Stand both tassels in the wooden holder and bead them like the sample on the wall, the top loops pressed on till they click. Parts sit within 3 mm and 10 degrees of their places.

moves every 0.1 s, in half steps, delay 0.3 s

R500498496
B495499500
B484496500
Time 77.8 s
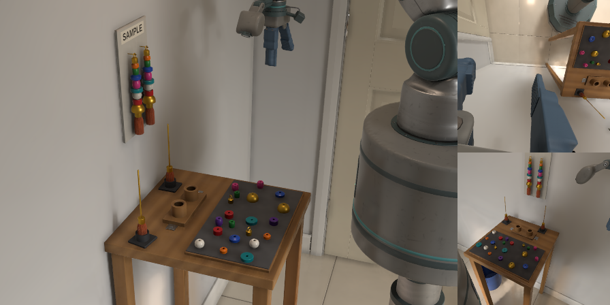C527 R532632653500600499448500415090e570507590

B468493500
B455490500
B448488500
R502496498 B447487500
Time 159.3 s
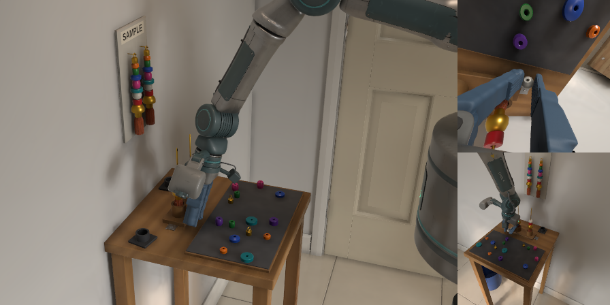C527 R481695545477596482474476406020e545552543

R512494499
R520490497
R522486497
R522488497500498500500
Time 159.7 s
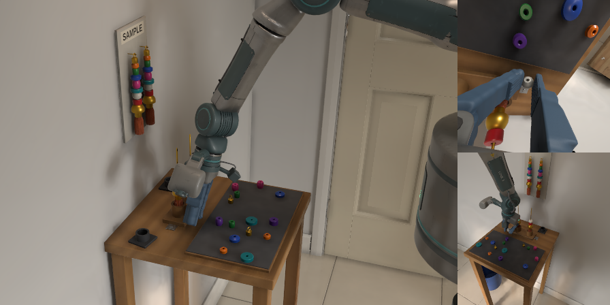C527 R481694545477596482474476406020e545552543

R524488499504492494500
R526490501507486488500
R528490503511480483500
R528492505513474479500
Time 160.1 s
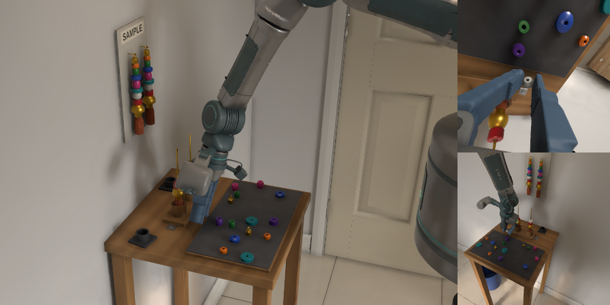C527 R485692544477596482476477406020e546548543

R528492505515472477500
R528492509515472475500
R529492512515472475500
R527492513515472477500
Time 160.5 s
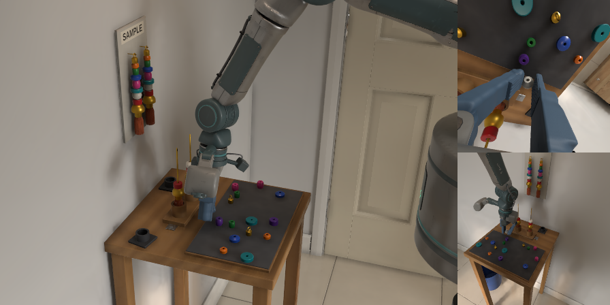C527 R491690545495599489491488401020e546547539

R527494513515472477500
R525494513515474477500
R525494513515472477500
R525494515515472477500
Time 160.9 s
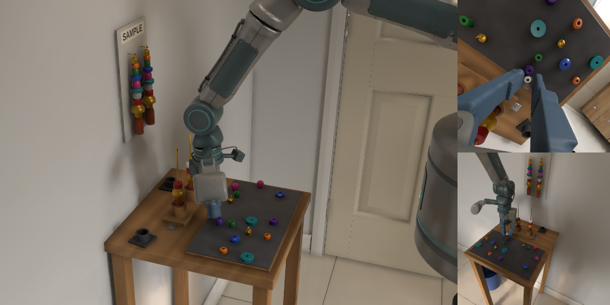C527 R496689548514599500511499401020e544550536

R525496517515472475500
R523496517515472475500
R523498517515472477500
R521496517515472479500
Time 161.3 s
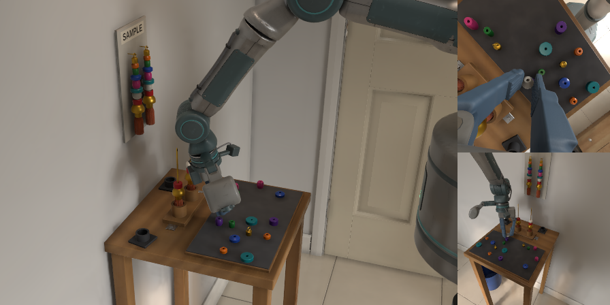C527 R500689550527595513529505404020e543553532

R521498519515472477500
R519498521515472477500
R521502519515472477500
R519502519515472477500
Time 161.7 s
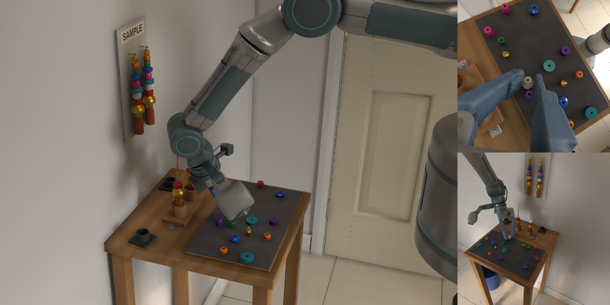C527 R505689555540586532552508415020e541560527

R519504519515472477500
R515504519517472477500
R513506517517472477500
R511508517515474477500
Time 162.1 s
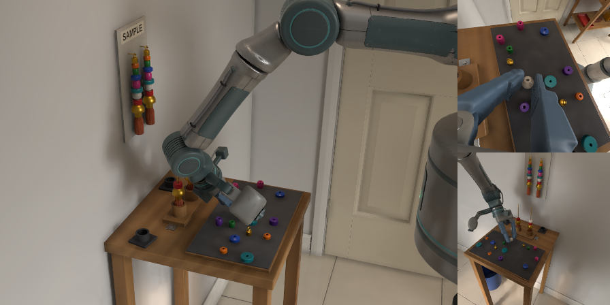C527 R508690559545574550570505429020e539568522

R509512514513476481500
R509514512511480485500
R506512506507488490500
R504508502
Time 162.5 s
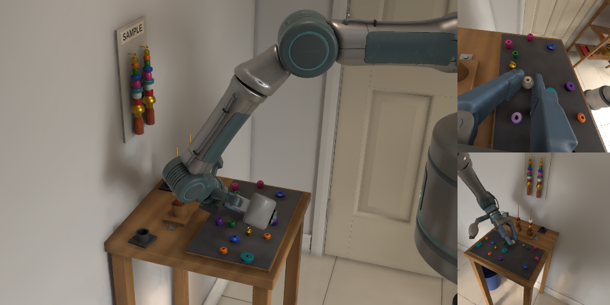C527 R510692562545560566583499444020e538577518

R504504500
R504500500500500502510
R502498500500500502507
R502498500
